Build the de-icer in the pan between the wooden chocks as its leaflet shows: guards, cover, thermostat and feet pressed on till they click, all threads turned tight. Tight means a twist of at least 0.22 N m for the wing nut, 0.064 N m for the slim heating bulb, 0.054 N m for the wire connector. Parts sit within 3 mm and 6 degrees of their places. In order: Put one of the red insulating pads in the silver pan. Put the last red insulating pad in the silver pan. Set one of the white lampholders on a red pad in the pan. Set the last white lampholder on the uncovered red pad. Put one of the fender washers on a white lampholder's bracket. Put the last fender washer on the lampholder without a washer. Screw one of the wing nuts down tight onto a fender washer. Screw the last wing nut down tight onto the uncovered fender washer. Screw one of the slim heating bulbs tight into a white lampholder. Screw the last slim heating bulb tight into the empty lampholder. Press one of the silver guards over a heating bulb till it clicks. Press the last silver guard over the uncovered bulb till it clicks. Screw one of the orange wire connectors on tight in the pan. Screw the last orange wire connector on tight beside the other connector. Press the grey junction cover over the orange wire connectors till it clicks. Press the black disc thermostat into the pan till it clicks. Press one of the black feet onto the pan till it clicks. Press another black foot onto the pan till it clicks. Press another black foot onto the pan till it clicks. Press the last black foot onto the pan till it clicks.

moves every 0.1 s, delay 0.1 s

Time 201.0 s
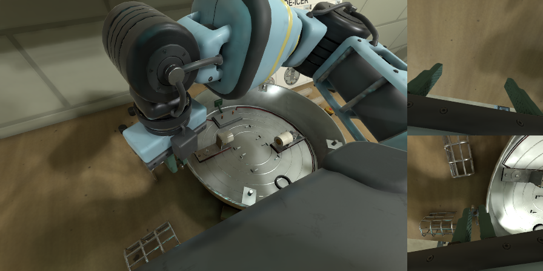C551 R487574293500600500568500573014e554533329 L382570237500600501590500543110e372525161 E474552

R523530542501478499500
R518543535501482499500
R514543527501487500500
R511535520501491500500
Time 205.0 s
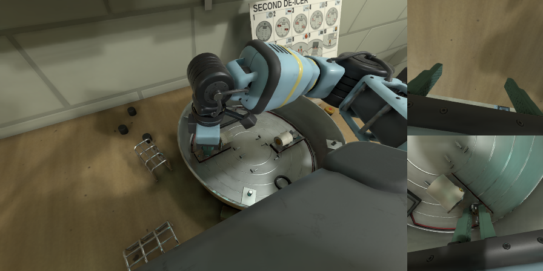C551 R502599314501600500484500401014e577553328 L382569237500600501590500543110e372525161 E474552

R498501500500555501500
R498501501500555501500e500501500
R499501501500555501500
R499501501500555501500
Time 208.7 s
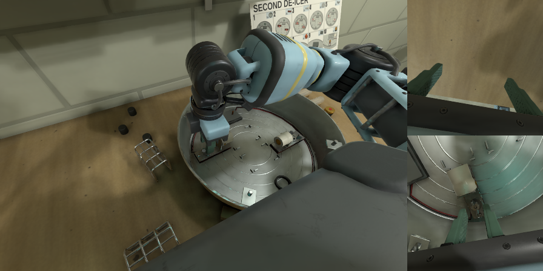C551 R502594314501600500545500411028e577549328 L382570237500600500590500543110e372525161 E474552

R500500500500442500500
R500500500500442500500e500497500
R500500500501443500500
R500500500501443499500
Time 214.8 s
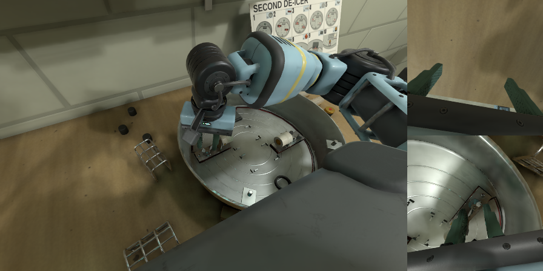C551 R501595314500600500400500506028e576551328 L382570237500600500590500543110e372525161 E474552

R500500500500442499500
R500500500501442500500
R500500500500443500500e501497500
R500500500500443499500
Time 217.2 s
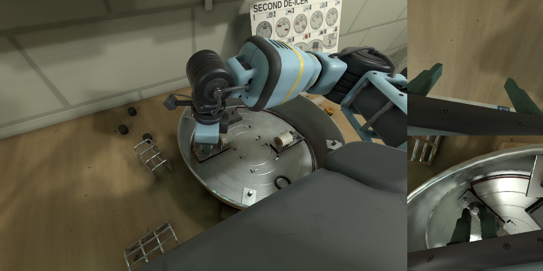C551 R501598314500600500507500600003e577550328 L382570237500600500590500543110e372525161 E474552

hold
hold
R500500500500504500500
R500500500500524500500
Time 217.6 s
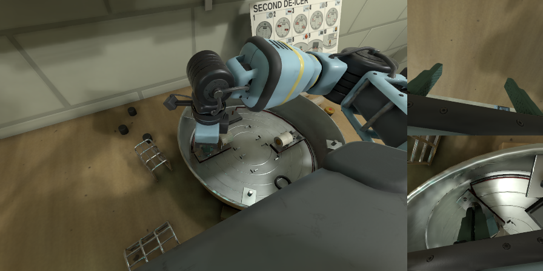C551 R501598314500600500508500600002e577550328 L382570237500600500590500543110e372525161 E474552

R500500500500546500500e501499501
R500500500500556501500
R500500500500557501500
R500500499500557501500
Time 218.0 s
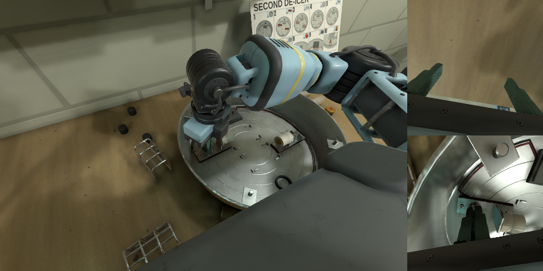C551 R502597314501600500570500572002e577550328 L382569237500600500590500543110e372525161 E474552

R500500499500557501500
R500500499500557501500e500501499
R500500499500557501500
R499500499500558501500
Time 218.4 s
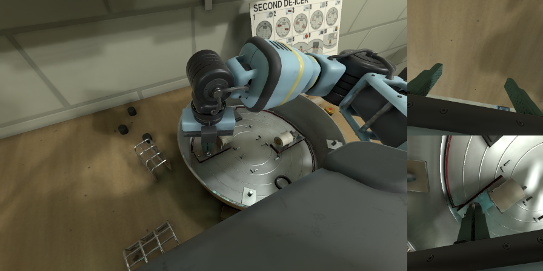C551 R502598314501600500600499493002e577552328 L382570237500600501590500543110e372525161 E474552

R499500499500558501500e499501500
R499500499500557501500
R499500500500557501500
R499500500500557501500
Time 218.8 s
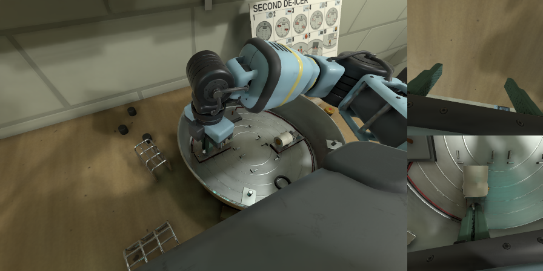C551 R502598314501600500558499418002e577552328 L382570237500600500590500543110e372525161 E474552

R498500500500557502500e501500500
R498500500500558502500
R498500500500558502500
R498500501500557502500
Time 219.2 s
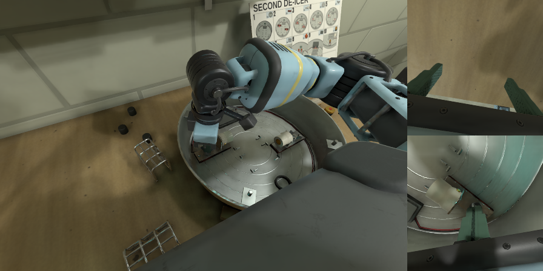C551 R502598314501600499474500403002e577553328 L382569237500600500590500543110e372525161 E474552

R498500501501557501500
R498500501501558501500e500501500
R499500501501558501500
R499500501501558501500
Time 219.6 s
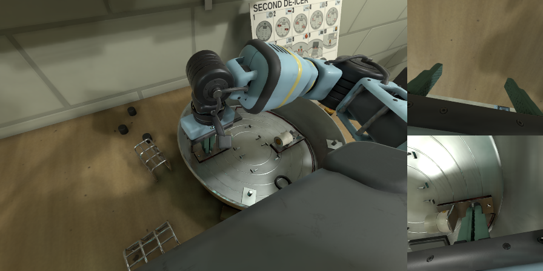C551 R502598314501600499409501458002e576554328 L382569237500600501590500543110e372525161 E474552

R499500502501558501500
R499500502501557501500e501501500
R499500502501557501500
R500500502501558500500
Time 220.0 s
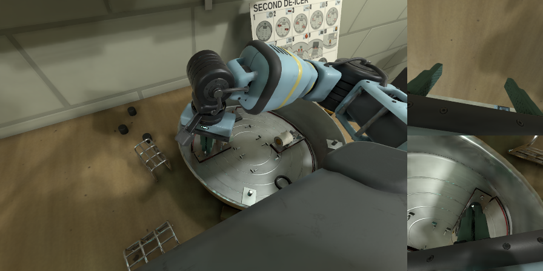C551 R502598314500600499410501543002e576555328 L382569237500600500590500543110e372525161 E474552

R500500501500554500500
R500500501500533500500
R500500501500511500500
hold
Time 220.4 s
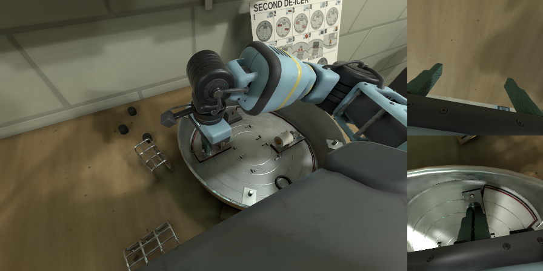C551 R501598314500600499452501588002e576557327 L382569237500600501590500543110e372525161 E474552

hold
R500500501501500500526
hold
hold
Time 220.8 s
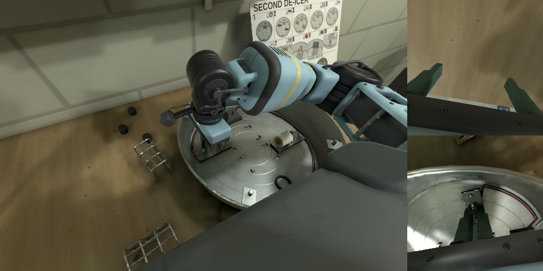C551 R501598314500600500453500588016e576557327 L382569237500600500590500543110e372525161 E474552

hold
R500497500
R501491500
R500490500500487500500e501484502
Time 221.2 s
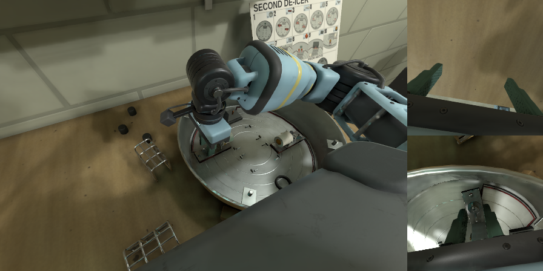C551 R502597314500600500452500588028e576557327 L382569237500600500590500543110e372525161 E474552

R500495499500463500500e503481502
R500499500500448500500e502489501
R500500500500443499500
R500500500500443499500
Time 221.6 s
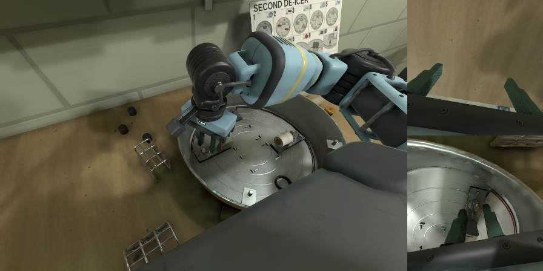C551 R502594314500600500407500537028e576551328 L382569237500600500590500543110e372525161 E474552

R500500500500443500500
R500500500500442500500
R500500500501442500500e501496500
R500500500501443500500
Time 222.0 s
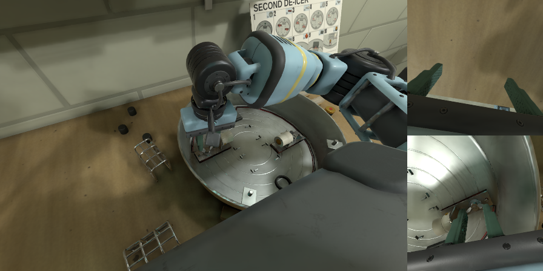C551 R502594314500600500408500461028e577551328 L382569237500600500590500543110e372525161 E474552

R500500500500443499500
R500500500500442499500
R500500500500443500500
R500500500501443500500e501497500
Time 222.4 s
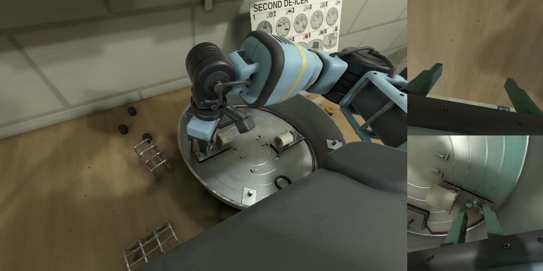C551 R501595314500600500471500404028e577550328 L382569237500600500590500543110e372525161 E474552

R500500500501443500500
R500500500500442499500
R500500500500442499500
R500500500500443500500
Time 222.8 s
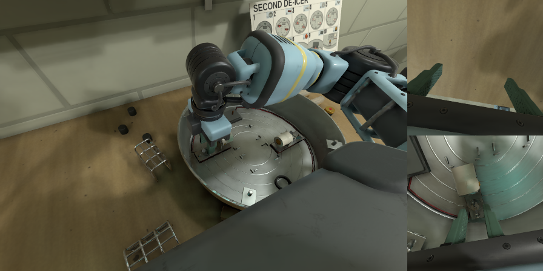C551 R501595314500600500555500417028e577550328 L382569237500600500590500543110e372525161 E474552

R500500500500443500500e501496500
R500500500501443499500
R500500500501442499500
R500500500500442499500
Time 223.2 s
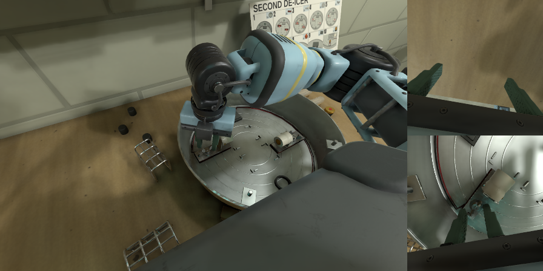C551 R501595314500600500599500489028e577549328 L382570237500600500590500543110e372525161 E474552

R500500500500443500500
R500500500500443500500
R500500500500442499500e501496501
R500500500500443499500
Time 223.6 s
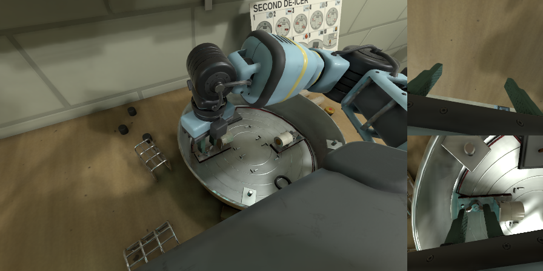C551 R502595314500600500571500570028e577550328 L382569237500600500590500543110e372525161 E474552

R500500500500443499500
R500503500501456500500
R500509500500479500500
R500510500500495500472
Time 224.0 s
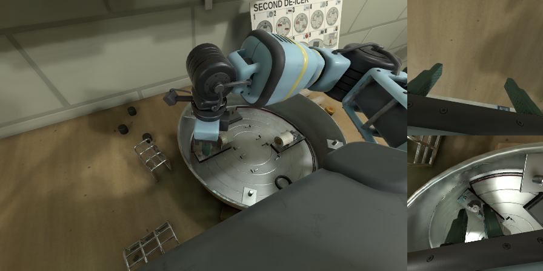C551 R502595314500600500507500600028e577549328 L382569237500600501590500543110e372525161 E474552

hold
hold
hold
hold
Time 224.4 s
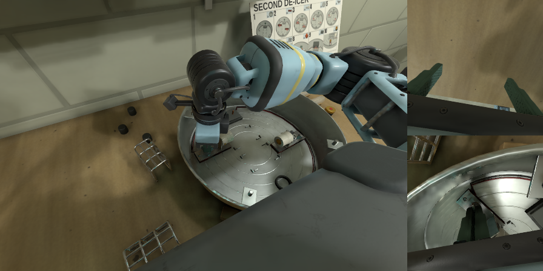C551 R502597314500600500506500600002e577550328 L382569237500600500590500543110e372525161 E474552

hold
R500500500500513500500
R500500500500536500500
R500500500500552500500e500499500
R500500500500557501500
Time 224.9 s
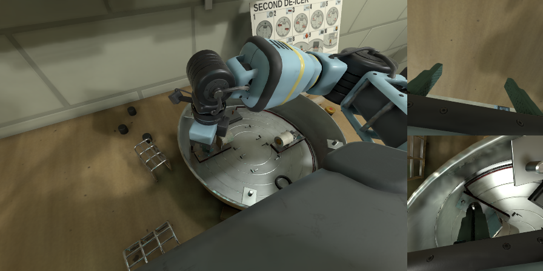C551 R502598314500600500541500591002e577551328 L382569237500600500590500543110e372525161 E474552

R500500500499558501500
R500500500500558501500
R500500500500557501500e500500500
R500500499500557501500
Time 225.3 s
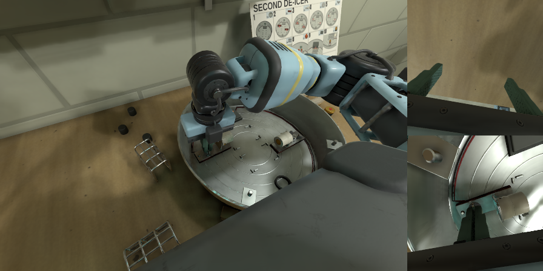C551 R502598314501600500597499526002e577552328 L382569237500600500590500543110e372525161 E474552

R499500499500558501500
R499500499500557501500
R499500499500557501500
R499500500500558501500e501500500
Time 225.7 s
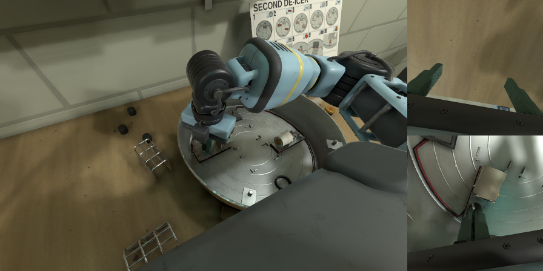C551 R502598314501600500582499442002e577552328 L382569237500600500590500543110e372525161 E474552

R499500500500558501500
R499500500500558501500
R499500500500558502500
R498500500500557502500
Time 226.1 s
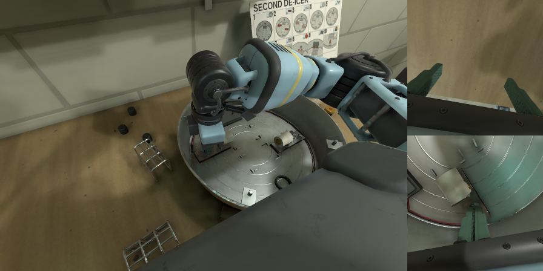C551 R502598314501600500507500400002e576553328 L382569237500600500590500543110e372525161 E474552

R498500500500557502500e502500500
R499500500500558502500
R499500501500558501500
R499500501501557501500
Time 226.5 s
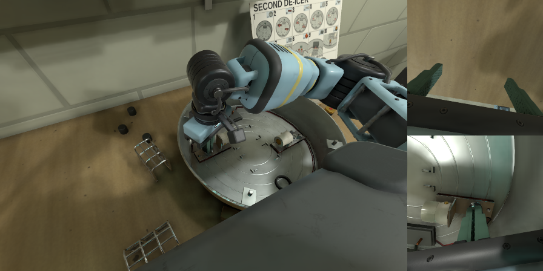C551 R502598314501600499428500431002e577554328 L382569237500600500590500543110e372525161 E474552

R499500501501558501500
R499500501501558501500
R499500501500558501500e500502499
R499500501500558501500
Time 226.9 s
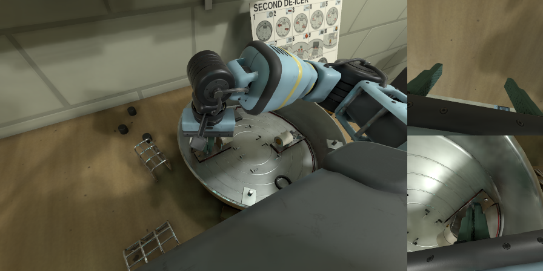C551 R502598314500600499401500512002e576556328 L382569237500600501590500543110e372525161 E474552

R500500501500558500500
R500500501500557500500e500502500
R500500501500544500500
R500500501500521500500
